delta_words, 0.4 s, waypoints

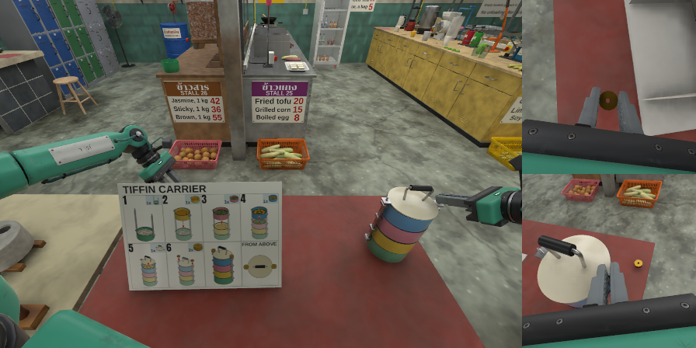R 472 415 409, -35 57 74, 90 0 43, 5. L -277 515 553, 53 84 -14, -24 0 -97, 24. Base. Camera 644, 0 63 78, 100 0 0

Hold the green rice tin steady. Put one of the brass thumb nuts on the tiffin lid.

R right 0 tipaway 0 close 5 L right 108 up 107 tipaway 0 close 24 B500500500
